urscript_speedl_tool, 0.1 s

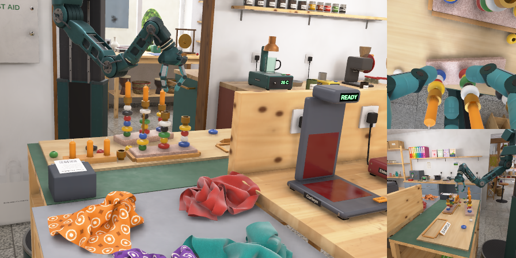R -79 271 1652, 0 100 0, -99 0 -13, 39, tips 0 -28 152, 24 14 152, -24 14 152. Base. Camera 525, 2 26 97, 100 -6 0

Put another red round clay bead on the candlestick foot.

speedl(in_tool([0.003, 0.003, 0.071, 0.00, 0.00, 0.00]), a=5)
rq_move(187)
set_thumb([0.000, 0.000, 0.000])
set_index([0.000, 0.000, 0.000])
set_middle([0.000, 0.000, 0.000])
set_base([0.000, 0.000, 0.00])
